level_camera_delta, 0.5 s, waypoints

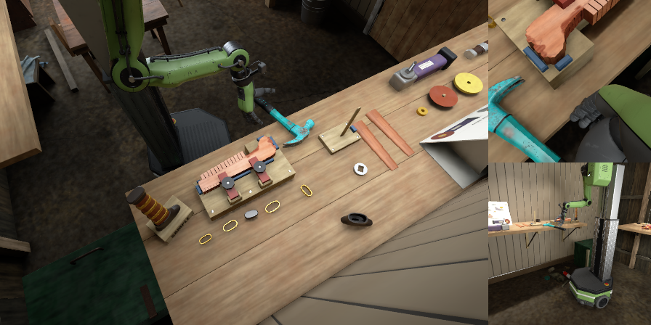R 69 744 569, 66 70 27, -38 62 -68, 96, tips 15 -11 123, 21 105 124, 4 105 125, -13 106 121. Base. Camera 1623, -1 90 43, 100 1 0

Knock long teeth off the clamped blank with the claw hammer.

R479512516528490458500t500499500i500501500m500501500r500501500 B500500500
